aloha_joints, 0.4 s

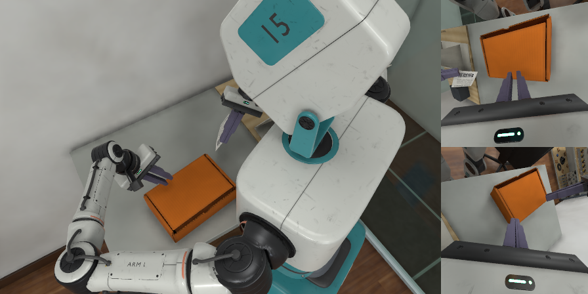R joints 100 65 -121 126 -88 37 -75, 380 -136 922, 14 54 -83, 75 49 45, 0. L joints 75 36 -90 87 104 -69 32, 453 75 884, -19 -42 -89, 19 87 -45, 12. Torso joints 406. Base. Camera -41 384 1847, 37 -43 -82, -80 -60 -4
[1.315, 0.622, -1.567, 1.518, 1.820, -1.212, 0.555, 0.10, 1.737, 1.132, -2.118, 2.204, -1.531, 0.639, -1.302, 0.00, 0.406, 0.000, 0.000, 0.000]

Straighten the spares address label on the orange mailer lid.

[1.320, 0.619, -1.567, 1.516, 1.824, -1.220, 0.562, 0.06, 1.486, 0.791, -1.935, 1.998, -1.209, 0.617, -1.951, 0.00, 0.405, 0.000, 0.000, 0.000]
